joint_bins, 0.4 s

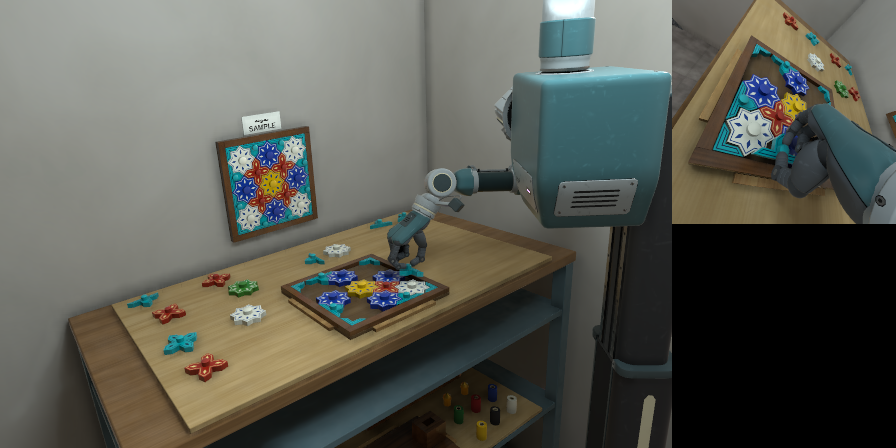R joints -45 39 30 128 63 -59 -26, 296 -318 57, -1 0 -100, 89 46 -1, 4, tips 18 33 106, 18 60 108, 6 45 66, -10 42 58, -21 41 53. Torso joints 827. Base. Camera 292 830 580, 14 -93 -33, -99 -12 -8

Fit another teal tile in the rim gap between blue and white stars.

131 128 122 120 129 130 126 0 128 128 128 128 128 128 128 128 128 128 128 128 128 128 128 128 128 128 128
